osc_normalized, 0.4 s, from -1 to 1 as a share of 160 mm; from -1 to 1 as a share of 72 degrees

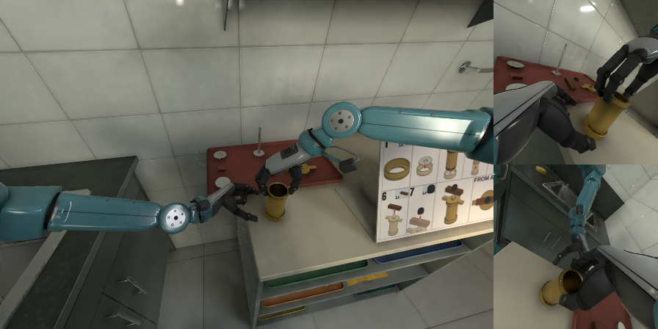R 479 -151 104, -1 -1 -100, 22 98 -1, 49, tips 15 14 124, 24 78 125, 7 78 125. L 493 -91 39, -23 -88 -42, -97 26 -1, 50, tips 15 -2 125, 15 -91 125, 6 -44 74. Base. Head -10 40. Camera 182 -14 457, 75 -13 -64, -17 -98 0

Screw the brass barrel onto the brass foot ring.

[-0.005, 0.001, -0.007, -0.001, -0.001, -0.477, 0.28, 0.000, 0.000, 0.000, 0.000, 0.000, 0.000, 0.000, 0.000, 0.000, 0.000, 0.000, 0.000, 0.000, 0.000, 0.000, -0.05, 0.000, 0.000, 0.000, 0.000, 0.000, 0.000, 0.000, 0.000, 0.000, 0.000, 0.000, 0.000, 0.000, 0.000]
